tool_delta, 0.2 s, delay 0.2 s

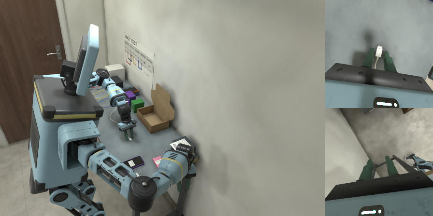R 176 942 659, 7 96 -26, -96 0 -28, 36. L -147 1043 1107, 20 94 -28, -82 0 -58, 28. Base. Camera 1907, 4 57 82, 100 -7 0

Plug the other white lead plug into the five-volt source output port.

R500500500500500500500 L500500500499499500472
